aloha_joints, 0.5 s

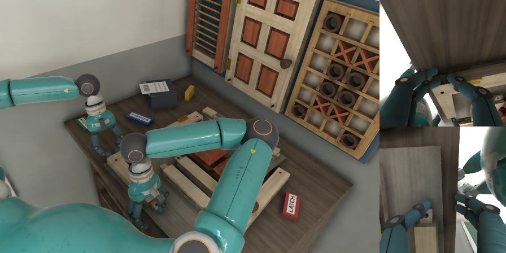R joints 128 48 -75 135 115 -91 -33, 268 -73 28, -10 -18 -98, -85 53 -1, 46, tips 0 -32 145, 12 31 147, -12 31 147. L joints 116 74 -76 108 -62 80 10, 458 137 36, -17 -29 -94, 67 -73 10, 15, tips 0 18 145, 12 -17 147, -12 -11 145. Torso joints 370. Base. Camera -155 -243 742, 75 14 -65, 24 -97 6
[2.022, 1.289, -1.326, 1.884, -1.075, 1.396, 0.181, 0.12, 0.000, 0.018, 0.145, 0.012, -0.017, 0.147, -0.012, -0.011, 0.145, 2.226, 0.829, -1.303, 2.357, 2.004, -1.587, -0.573, 0.36, 0.000, -0.032, 0.145, 0.012, 0.031, 0.147, -0.012, 0.031, 0.147, 0.370, 0.000, 0.000, 0.000]

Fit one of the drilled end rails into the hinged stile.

[2.020, 1.288, -1.326, 1.886, -1.075, 1.392, 0.184, 0.15, 0.000, 0.019, 0.145, 0.012, -0.018, 0.147, -0.012, -0.019, 0.147, 2.273, 0.800, -1.248, 2.208, 2.042, -1.644, -0.657, 0.37, 0.000, -0.032, 0.145, 0.012, 0.032, 0.147, -0.012, 0.032, 0.147, 0.370, 0.000, 0.000, 0.000]
